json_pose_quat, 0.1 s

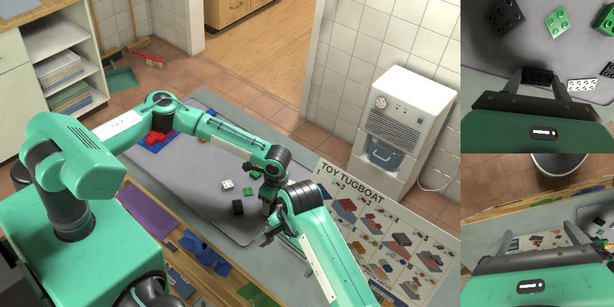R 405 -278 254, 0 0 -100, 0 100 0, 110. L 626 -44 26, 0 0 -100, 98 22 0, 63. Base. Camera -74 -566 1158, 49 50 -72, 72 -69 1
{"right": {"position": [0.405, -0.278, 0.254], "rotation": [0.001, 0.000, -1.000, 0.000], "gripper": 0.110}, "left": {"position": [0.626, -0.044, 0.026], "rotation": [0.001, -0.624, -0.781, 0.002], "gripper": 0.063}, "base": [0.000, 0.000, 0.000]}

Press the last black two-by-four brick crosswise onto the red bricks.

{"right": {"position": [0.405, -0.278, 0.255]}, "left": {"position": [0.625, -0.040, 0.028], "rotation": [0.001, -0.618, -0.787, 0.002], "gripper": 0.051}}
